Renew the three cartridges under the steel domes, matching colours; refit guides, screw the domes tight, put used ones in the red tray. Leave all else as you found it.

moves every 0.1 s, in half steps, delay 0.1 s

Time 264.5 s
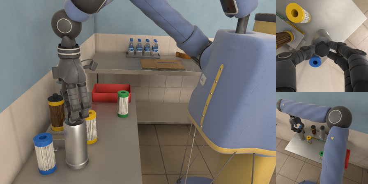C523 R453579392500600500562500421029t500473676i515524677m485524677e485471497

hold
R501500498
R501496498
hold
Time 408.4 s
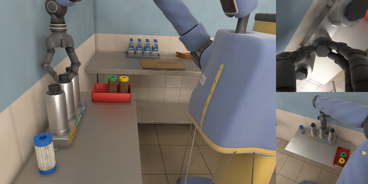C523 R425569454499600500580501561031t500472676i515525677m485525677e500451534

R504496499500560500500m500481494
R504496499499592498500
R504496499500604500500
R504496499502604499500
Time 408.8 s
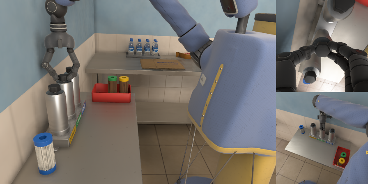C523 R424569454500600499596500526030t500472675i515525677m485525677e496455538

R506496498502604499500e472532511
R506496498500604500500
R506496498500604500500e474532513
R504496499499604498500
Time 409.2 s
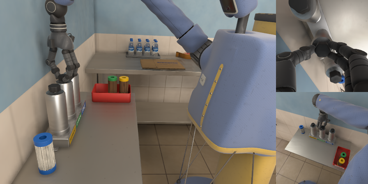C523 R424569454499600500587500451030t500472676i515525677m485525677e490462543

R505496497500602500500
R505496497502600499500e477528506
R503496497502598499500
R503496497500598500500e479528506
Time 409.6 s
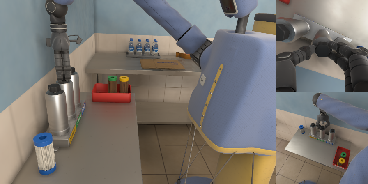C523 R425569454500600500530500405030t500473675i515525677m485525677e486468545

R503496497500600500500
R503496497500598500500e486522502
R503496497500588500500e506492492
R503496495500578500500e523466484
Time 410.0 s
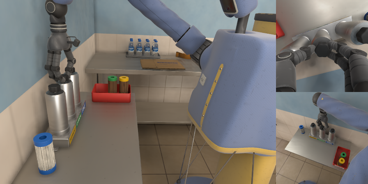C523 R425569454500600500458500409030t500473675i515525677m485525677e482473547

R501496496500574500500e527458478
R501496498500574500500e517474485
R501496498500574500500
R501496498500566500500
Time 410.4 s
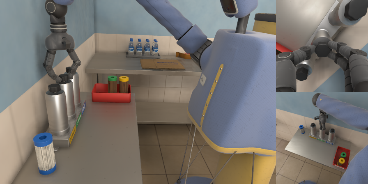C523 R425569454500600500412500453030t500473676i515525677m485525677e487466544

R501496498500540500500e492512502
hold
hold
Rt500525490i500482494
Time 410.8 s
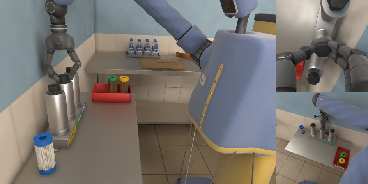C523 R425569454500600500403500474029t500473676i515524677m485525677e486467544

R500496500500498500500t500512496i500491497m500491497
R500496500500496500500t500499500i500501500m500500501
R501496498501498502500t500499500i500502500m500502500
R502494499t500498500i500503500m500503500
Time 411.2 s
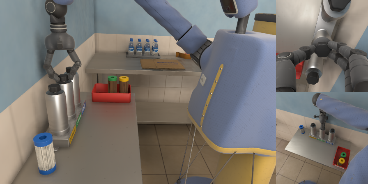C523 R425569454500600500404500472031t500471676i515525677m485525677e487467544

R502476499t500498500i500503500m500504500
R504458501500504500500t500496500i500506500m500505500e520472491
R515456519500514500500t500495500i500506500m500505500e534460505
R525466541500524500500t500497500e529476534
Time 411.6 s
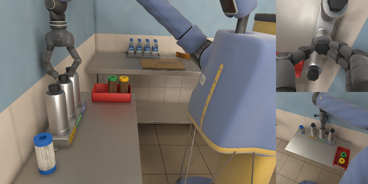C523 R425565454500600500404500473038t500468676i515529677m485530678e489464544

R523478564500532500500e518496559
R514490577500536500500t500499501i500502501m500502501e511506567
R502496580500536500500e508512564
R493498574501534498500e504516555
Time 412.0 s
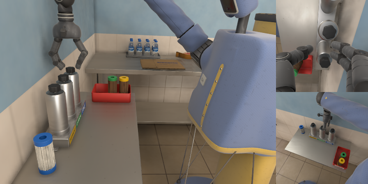C523 R429560467499600500400499495046t500465676i515533678m485533678e495460556

R483498562501532498500e500516539
R478500549502526499500e498512525
R486500526502516501500
R496496507
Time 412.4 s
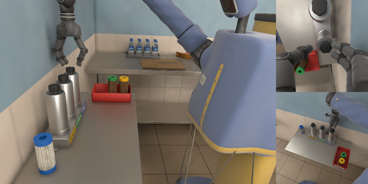C523 R425560481500600499402500519048t500464677i515535678m485534679e496463566

hold
hold
R499520498e479526507
R495540497e464548513
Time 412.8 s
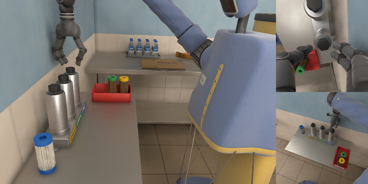C523 R424560482500600500402500521048t500464677i515535678m485534679e495465567

R494540500e465550515
R499524498t500505500i500495500m500495500e472538513
R505508497t500513500i500488500m500487500e484524508
R505502497t500509500i500492500m500492500e491514504
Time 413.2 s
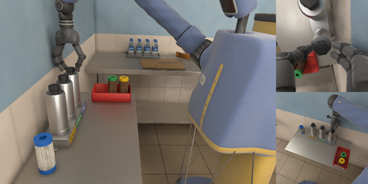C523 R423568483500600500402500521046t500465677i515534678m485534679e490472569

Rt500508497i500494498m500494498
Rt500515494i500489496m500490496
Rt500525489i500482493m500482493
Rt500527489i500481493m500481493
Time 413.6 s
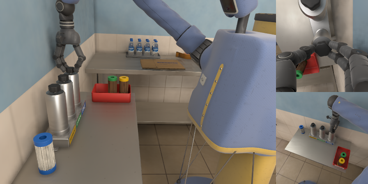C523 R423569482500600500402500521031t500472676i515526678m485526678e489473569

R501496498500498500500t500528488i500479493m500480493
R499496498500488500500e506488492
R499496498500476500500e517472485
R501496496500458500500
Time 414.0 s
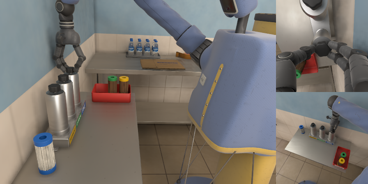C523 R423569482500600500401500515029t500473676i515525677m485524677e490472569

R501496498500444500500e510484491
R499496498500446500500
R501496496500456500500
R501496496500464500500
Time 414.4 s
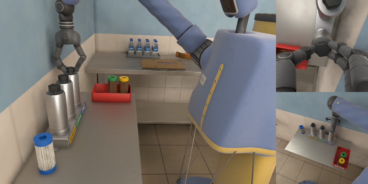C523 R423569482500600500402500480029t500473676i515525677m485524677e493467566

R501496496500466500500e505492495
R501496496500466500500
R501496496500466500500
R501496496500450500500e507490494
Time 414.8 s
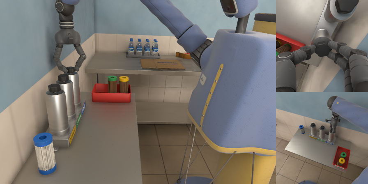C523 R423569483500600500410500457029t500473676i515525677m485524677e494465565

R501496496500428500500
R501496496500414500500
R501496496500406500500
R503496495500402500500
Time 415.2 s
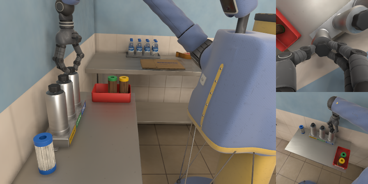C523 R423569483500600500445500416029t500473676i515525677m485524677e496462564

R503496495500402500500
R503496495500400500500e514480484
R503496495500400500500
R503496495500400500500e519476477
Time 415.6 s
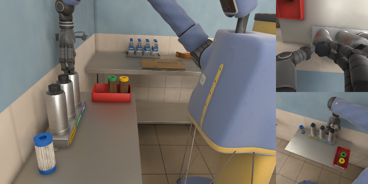C523 R423569483500600500516500401029t500473676i515525677m485524677e499458561

R505496495500398500500
R505496495500398500500e520474474
R505496497500396500500
R505496497500396500500e520474472
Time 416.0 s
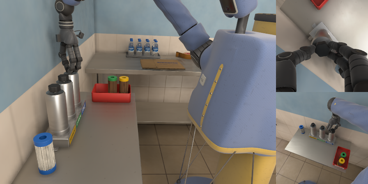C523 R423568482500600500580500440029t500473676i515525677m485524677e504452556

R505496497500396500500
R505496497500396500500e521476468
R504496499500398500500
R504496499500404500500e508490483
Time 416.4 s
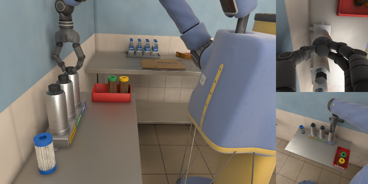C523 R423568482500600500599500513029t500473676i515525677m485524677e509446550

R504496499500406500500e499500496
R504496499500406500500t500527489i500481493m500482494e496502499
R504496499501430504500t500513496i500490498m500491498e496504509
R504496499500468508500t500499500i500500501m500499500
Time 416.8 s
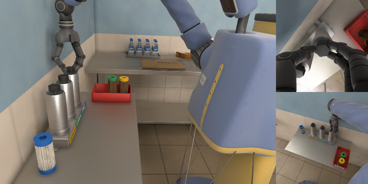C523 R423568482500600500568500573029t500473676i515525677m485524677e511444548

R504496501498520509500t500498500i500501500m500501500e492514531
R502498499497568505500t500498500i500503500m500503500
R502498499496594501500t500498499i500504499m500504499
R501498498496600501500t500496500i500506500m500507500e472530528
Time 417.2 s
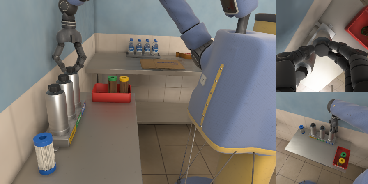C523 R423568482495600500585504553035t500469676i515527678m485527678e510446554

R503496497496600501500t500495500
R503496497494602502500t500497501e475530523
R501498498494602500500t500499500i500502500
R501498498496600499500
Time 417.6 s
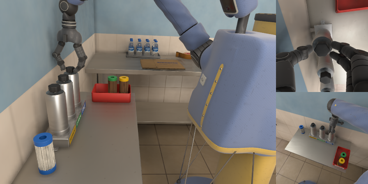C523 R423568482494600499598505479045t500465677i515532678m485532678e505452560

R502498499496600499500e475528517
R504498499496602499500
R504496499496600499500e479526516
R503498497496596499500
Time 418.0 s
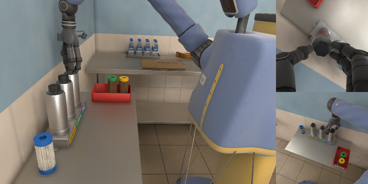C523 R423568482495600499556503417045t500465676i515533678m485533678e500458564

R503498497496596499500
R501498498496596501500e480526511
R502498499496596501500
R503496497496596499500e482524511
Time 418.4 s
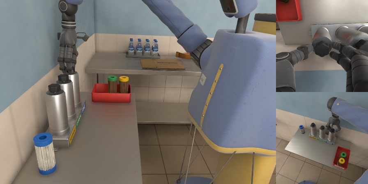C523 R423568482494600500487499401045t500465676i515533678m485533678e496464567

R502498499494598500500
R501496498496596501500e484524510
R503498497496596499500
R503498497496596499500e485522506
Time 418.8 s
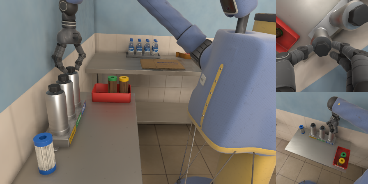C523 R423568482495600500424496435045t500465676i515533678m485533678e493468570

R502498499496588499500t500504500i500496500m500496500
R502498499498552494500t500511500i500489500m500489500e492506492
R501498498499516490500t500511500i500489500
Rt500507498i500495499m500496499e497494482
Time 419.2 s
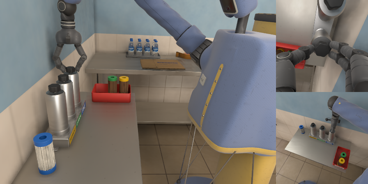C523 R423568482498600500402498480034t500470677i515527678m485527678e491471570

R501496498501500498500t500515494i500491497m500491497
Rt500526488i500484493m500484493
Rt500527488i500482493m500482493
R501496498500490500500t500529488i500479493m500480493e506488492
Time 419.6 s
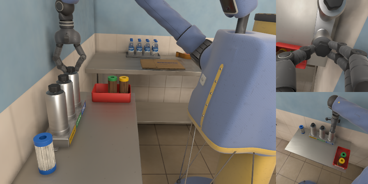C523 R423568482500600500402500481030t500472676i515525677m485524677e491471568

R501494498500454500500e524464479
R501494496500420500500e525460477
R501494496500410500500i500480493
R501494498500412500500
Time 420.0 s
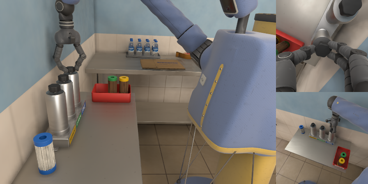C523 R423568482500600500417500444029t500472676i515525677m485524677e495465565

R501494498500410500500
R501494496500406500500
R503494495500402500500
R503494495500400500500e516478483
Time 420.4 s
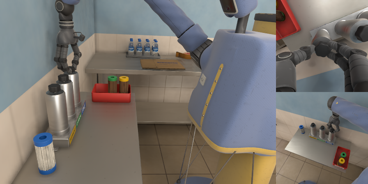C523 R423568483500600500471500404029t500472676i515525677m485524677e497461563

R503494495500398500500
R503494495500396500500e519474477
R503494495500398500500
R503494497500398500500e519474477
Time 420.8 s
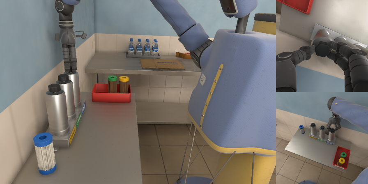C523 R423568483500600500546500411029t500472676i515525677m485524677e501455559

R503494497500398500500
R505494497500398500500e522474474
R505494497500398500500
R505494497500398500500e521476470
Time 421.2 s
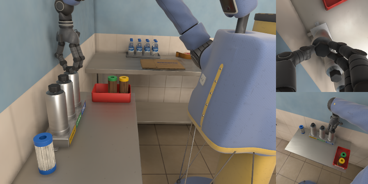C523 R423568482500600500595500467029t500472676i515525677m485524677e506449554

R503494497498398501500
R503494497498402501500
R504494499500402500500e507492488
R504494499501404502500e497502497
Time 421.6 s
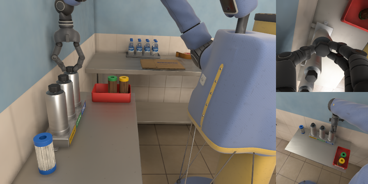C523 R423568482500600500591500541029t500472676i515525677m485524677e511444548

R504494499501418502500t500517494i500488496m500488496e496504507
R504494499500456508500t500503499i500498499m500498499e497506519
R504494499499504511500t500499500i500501500m500501500
R504496501498554507500t500498500i500502500m500502500
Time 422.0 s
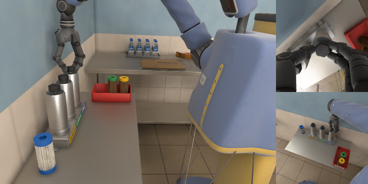C523 R423568482497600500564502577032t500471676i515526677m485525677e512444549

R502496499496588501500t500497500i500503500m500503500
R501498498496600499500t500496499i500506500m500506500
R501498498496600501500t500496500m500506501e472530526
R503498497496600501500t500498500i500504501m500505501
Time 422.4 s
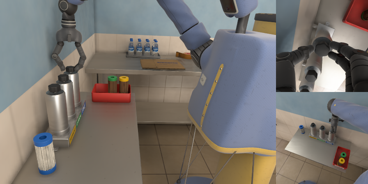C523 R423568482495600499597505523040t500467676i515530677m485529677e508449557

R503496497496602499500e475530523
R502498499496602499500
R502498499496600499500i500501500m500501500e476530519
R503498497496600499500
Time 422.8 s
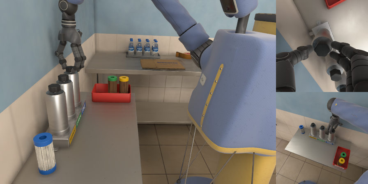C523 R423567482495600500586504449045t500465676i515533678m485533678e503455562

R503496497496600501500e477528516
R503498497496598501500
R504498499494596500500e481526515
R502498499494596500500
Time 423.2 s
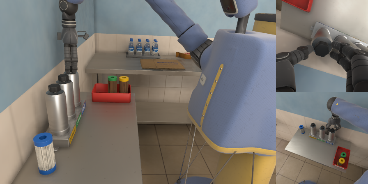C523 R423568482495600500528501404045t500465676i515533678m485533678e499460566

R501496498496596499500
R501498498496596499500e479526507
R501498498496596499500
R504496499496596501500e484524508
